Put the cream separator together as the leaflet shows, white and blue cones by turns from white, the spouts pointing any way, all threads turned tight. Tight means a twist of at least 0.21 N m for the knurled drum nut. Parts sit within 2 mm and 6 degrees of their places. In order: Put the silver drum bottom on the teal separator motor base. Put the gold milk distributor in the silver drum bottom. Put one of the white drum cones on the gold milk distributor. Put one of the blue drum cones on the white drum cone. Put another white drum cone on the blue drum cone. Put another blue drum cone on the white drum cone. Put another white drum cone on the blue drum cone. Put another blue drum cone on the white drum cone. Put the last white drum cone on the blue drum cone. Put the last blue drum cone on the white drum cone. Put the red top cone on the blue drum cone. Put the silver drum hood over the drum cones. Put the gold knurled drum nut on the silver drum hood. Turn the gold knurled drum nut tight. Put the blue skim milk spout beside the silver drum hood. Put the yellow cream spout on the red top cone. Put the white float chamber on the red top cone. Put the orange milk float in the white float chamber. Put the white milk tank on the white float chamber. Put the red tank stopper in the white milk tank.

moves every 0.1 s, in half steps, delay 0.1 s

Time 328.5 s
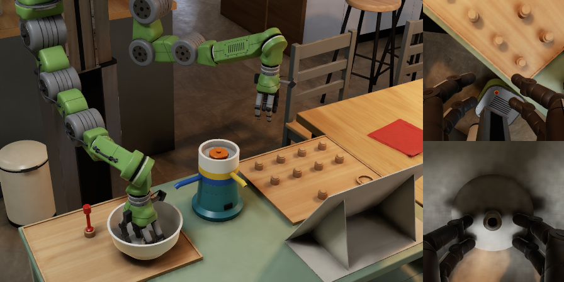C531 R460770562500600500575500434042t518471646i518529646m482530646r482470646e413713623 L552733686500600500467500406046t518531647i518469647m482470646r482530646e485690719

Rt500511500i500489500m500488500r500512500
R499498501t500511500i500489500m500488500r500512500
Rt500511500i500489500m500489500r500511500
Rt500504498i500492497m500492497r500508497
Rt500513493i500480490m500483491r500518491
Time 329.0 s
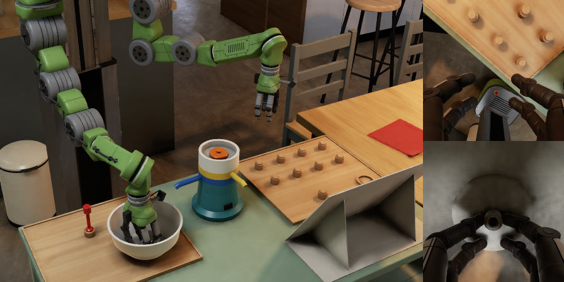C531 R460769562500600500575500434019t518483647i518518647m482514646r482486647e413713623 L552732686500600500467500406046t518531647i518469647m482470646r482530646e485690719

Rt500521488i500468482m500474484r500526484
Rt500523489i500468483m500478487r500522487
R499492501t500524489i500467483m500479489r500521489
R499474501
R502450504i500467482
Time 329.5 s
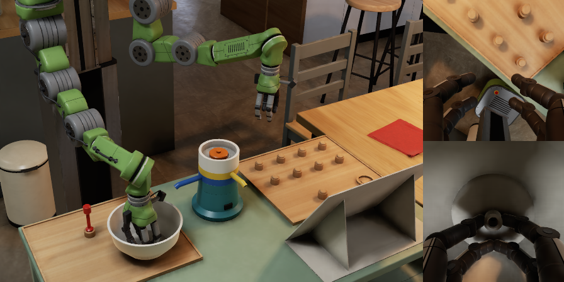C531 R460769562500600500575500434017t518484645i518517646m482505642r482495642e413713623 L552733686500600500467500406046t518531647i518469647m482470646r482530646e485690719

R506424511m500479488r500521488
R513406518
R521396522
R525394529
R533400535
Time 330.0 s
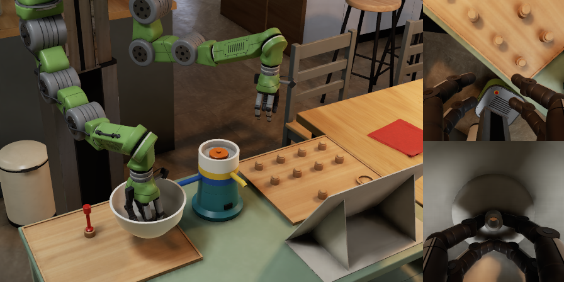C531 R463747566500600499575499434017t518484645i518517646m482505642r482495642e416704624 L552733686500600500467500406046t518531647i518469647m482470646r482530646e485690719

R541406544
R549414553
R555422561
R558428564
R559432565
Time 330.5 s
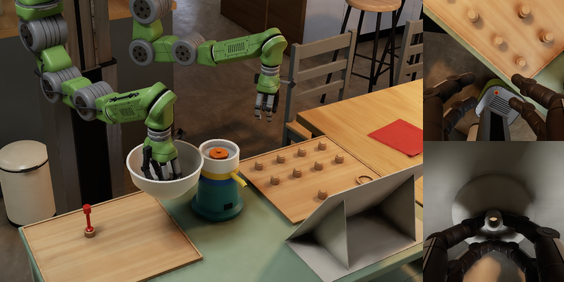C531 R476724579500600499575500434017t518484645i518517646m482505642r482495642e424688629 L552733686500600500467500406046t518531647i518469647m482470646r482530646e485690719

R565450571
R571468576
R571484579
R571490579
R568496576
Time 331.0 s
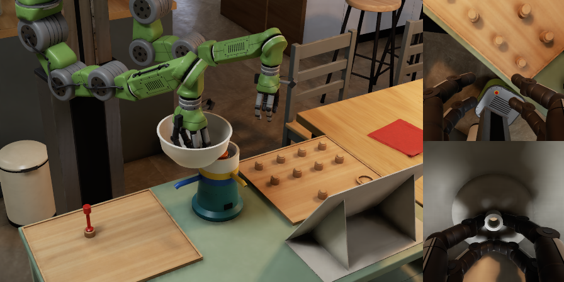C531 R496715599499600500575500434017t518484645i518517646m482505642r482495642e435680637 L552733686500600500467500406046t518531647i518469647m482470646r482530646e485690719

R561498567
R545506549
R527512533
R511508515
hold
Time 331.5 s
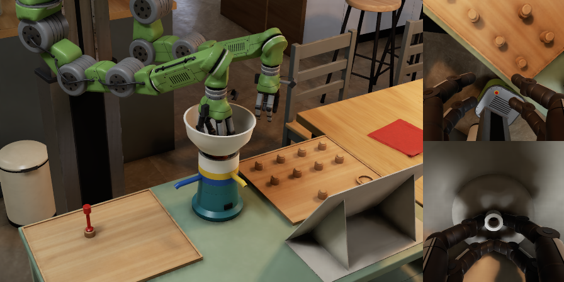C531 R509717613499600500575501434017t518484645i518517646m482505642r482495642e443681641 L552733686500600500467500406046t518531647i518469647m482470646r482530646e485690719

hold
R494498500
hold
R496504502
R494508500
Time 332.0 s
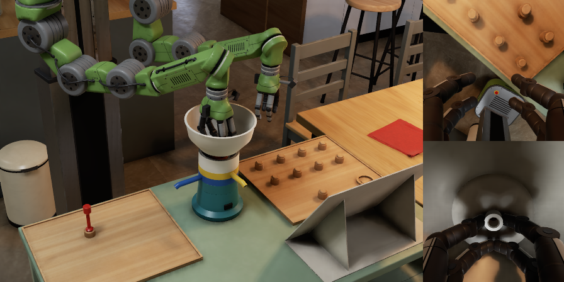C531 R509717612500600500575500434017t518484645i518517646m482505642r482495642e443682641 L552733686500600500467500406046t518531647i518469647m482470646r482530646e485690719

R494508500
R494504500e500502497
R496508502e499502499
R496510502e499506499
R496508502e500506497
